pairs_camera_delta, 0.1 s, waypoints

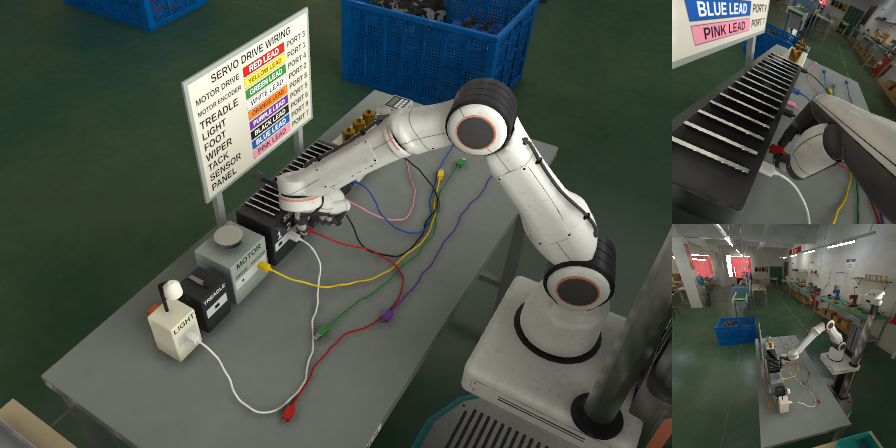R -69 5 1512, -20 62 76, 56 -57 61, 2, tips 21 50 176, 23 83 177, 9 64 89, -14 61 80, -31 59 72. Base. Camera 1095, -1 -74 -67

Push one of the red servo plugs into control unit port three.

position x=-3 y=-1 z=+1 rotation rx=+0.1 ry=+0.5 rz=+0.5 grip=-2 thumb thumb_x=+5 thumb_y=+21 thumb_z=-7 index index_x=+4 index_y=-21 index_z=-8 middle middle_x=+0 middle_y=+0 middle_z=+0 ring ring_x=+0 ring_y=+0 ring_z=+0 little little_x=+1 little_y=-1 little_z=+0 | base forward=+0 left=-1 turn_left=+0.0
